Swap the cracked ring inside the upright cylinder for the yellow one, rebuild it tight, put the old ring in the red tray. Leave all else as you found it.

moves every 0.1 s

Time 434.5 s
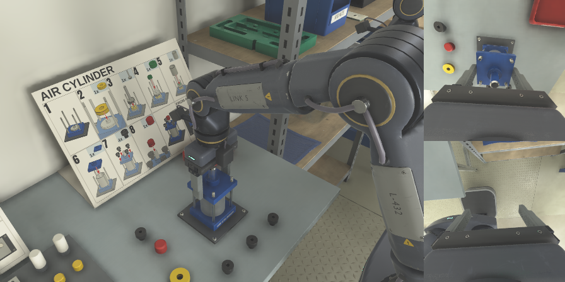C539 R602614434500600500567500575110e672541403 L498638382500600500567500575078e545545330

L501499499500500500460
L501499499500500500490
L501499499500500500490
L501499500500500500490
hold
hold
L500499499
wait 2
L500490499
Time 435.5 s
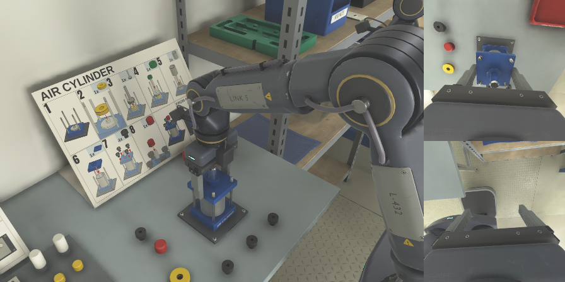C539 R602614434500600500567500575110e672541403 L498638382500600500567500575077e545545330

L501480499
L501471499
L501468499
L501467500
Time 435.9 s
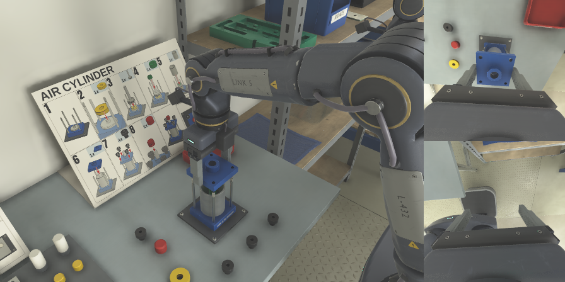C539 R602614434500600500567500575110e672541403 L498626382500600500567500575077e547543326

L504470501
L511479503
L520489507
L531498511e514495501
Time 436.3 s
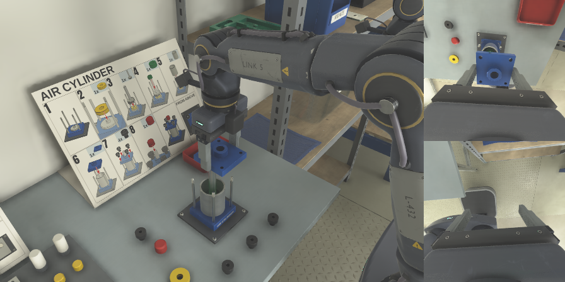C539 R602614434500600500567500575110e672541403 L504619385500600500567500575077e550541324

L540505516
L545514517
L543523516
L540531515
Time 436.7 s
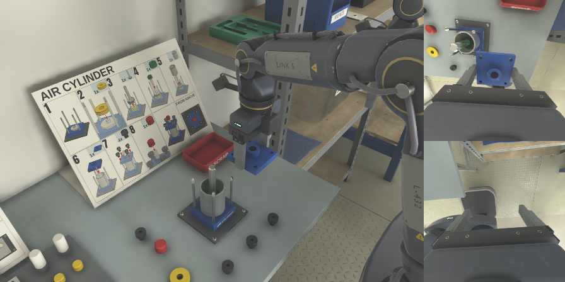C539 R602614434500600500567500575110e672541403 L522627392500600500567500575077e555540326

L537536514
L534541512
L531542511
L528540511
